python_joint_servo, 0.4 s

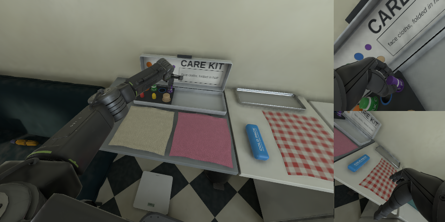R joints -65 69 92 127 88 -80 17, 351 -441 220, 0 0 -100, 100 0 0, 81, tips 13 -10 103, 18 89 104, 3 90 105, -11 90 102, -24 88 86. L joints 75 18 -68 45 45 -57 37, 751 178 61, 7 1 -100, -99 -10 -7, 18, tips 12 -22 104, 20 -53 105, 6 -54 105, -9 -36 47, -18 -35 43. Torso joints 691. Base. Head 16 46. Camera 131 21 512, 67 19 -72, 28 -96 0
right.servo_j([-1.131, 1.206, 1.610, 2.223, 1.537, -1.403, 0.292])
right.gripper.move(0.081)
right.move_thumb(0.013, -0.010, 0.103)
right.move_index(0.018, 0.089, 0.104)
right.move_middle(0.003, 0.090, 0.105)
right.move_ring(-0.011, 0.090, 0.102)
right.move_little(-0.024, 0.088, 0.086)
left.servo_j([1.307, 0.308, -1.181, 0.791, 0.778, -0.999, 0.638])
left.gripper.move(0.018)
left.move_thumb(0.012, -0.022, 0.104)
left.move_index(0.020, -0.053, 0.105)
left.move_middle(0.006, -0.054, 0.105)
left.move_ring(-0.009, -0.036, 0.047)
left.move_little(-0.018, -0.035, 0.043)
torso.move(0.691)
base.move(0.000, 0.000, 0.000)
head.move(0.280, 0.802)

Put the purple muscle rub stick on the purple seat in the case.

left.servo_j([1.303, 0.306, -1.182, 0.787, 0.775, -0.992, 0.639])
left.gripper.move(0.027)
left.move_thumb(0.012, -0.017, 0.104)
left.move_index(0.020, -0.059, 0.105)
left.move_middle(0.006, -0.059, 0.105)
left.move_ring(-0.009, -0.035, 0.047)
head.move(0.277, 0.801)
